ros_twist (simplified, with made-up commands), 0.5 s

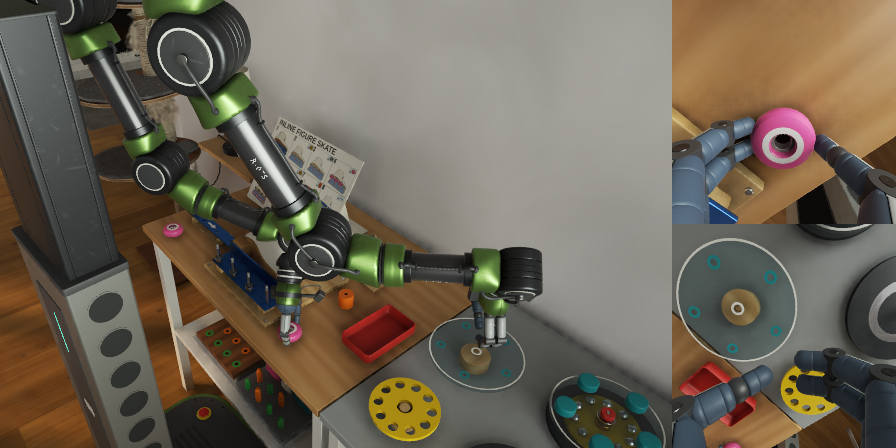R 427 -600 183, 0 0 -100, -64 -77 0, 18, tips 0 -18 130, 12 17 131, -12 17 130. L 254 -198 21, -1 0 -100, -78 -62 1, 53, tips 0 35 145, 12 -35 147, -12 -34 146. Base. Camera -333 -908 960, 60 57 -56, 71 -71 3

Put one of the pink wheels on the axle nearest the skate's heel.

right_twist: {linear: {x: 0.000, y: 0.000, z: 0.000}, angular: {x: 0.00, y: 0.00, z: 0.00}}
right_gripper: {position: 0.018}
right_thumb: {thumb_x: 0.000, thumb_y: 0.000, thumb_z: 0.000}
right_index: {index_x: 0.000, index_y: 0.000, index_z: 0.000}
right_middle: {middle_x: 0.000, middle_y: 0.000, middle_z: 0.000}
left_twist: {linear: {x: 0.000, y: 0.000, z: 0.039}, angular: {x: 0.00, y: 0.00, z: 0.00}}
left_gripper: {position: 0.037}
left_thumb: {thumb_x: 0.000, thumb_y: -0.004, thumb_z: -0.001}
left_index: {index_x: 0.000, index_y: 0.005, index_z: -0.001}
left_middle: {middle_x: 0.000, middle_y: 0.005, middle_z: -0.001}
cmd_vel: {linear: {x: 0.000, y: 0.000}, angular: {z: 0.000}}
